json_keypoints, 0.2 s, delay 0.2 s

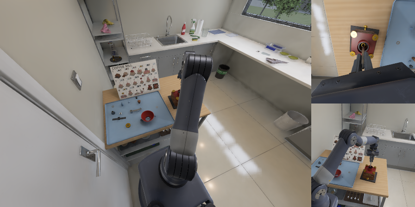R 541 -327 206, -1 -1 -100, -29 96 -1, 9. Base. Camera 13 123 748, 60 -24 -76, -38 -93 0
{"arm": {"points": [543.0, -326.0, 326.1, 545.5, -341.1, 206.2, 537.0, -313.2, 206.1]}, "base": [0.0, 0.0, 0.000]}

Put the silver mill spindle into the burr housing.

{"arm": {"points": [542.6, -324.8, 307.7, 543.7, -336.1, 187.8, 537.7, -316.6, 187.6]}, "base": [0.0, 0.1, 0.000]}
